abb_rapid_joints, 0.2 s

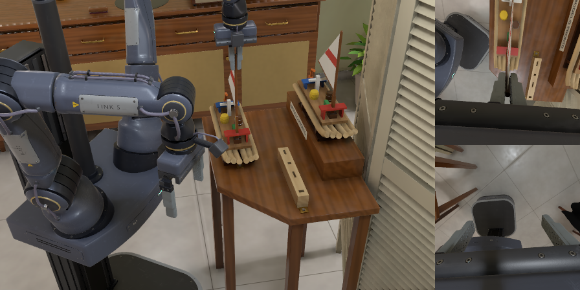R joints -13 11 6 92 -20 85 23, 407 -180 303, 0 0 -100, 0 -100 0, 110. L joints -30 -12 -24 99 -26 95 128, 309 323 336, -1 2 -100, 84 54 0, 7. Torso joints 486. Base. Camera 812 -841 990, -36 72 -59, 91 41 -4
T_ROB_R: MoveAbsJ [-13.5,10.5,6.4,92.0,-20.0,85.0,23.0], vmax, fine, tool0;
T_ROB_R: g_MoveTo 110.0;
T_ROB_L: MoveAbsJ [-29.8,-11.7,-23.5,98.7,-25.8,95.0,127.9], vmax, fine, tool0;
T_ROB_L: g_MoveTo 6.9;
Set_torso [486.3];
Set_base [0.0,0.0,0.0];

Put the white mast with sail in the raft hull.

T_ROB_L: MoveAbsJ [-29.5,-11.8,-23.9,99.6,-25.9,94.0,127.7], vmax, fine, tool0;
T_ROB_L: g_MoveTo 0.0;
Set_base [0.0,0.1,0.0];
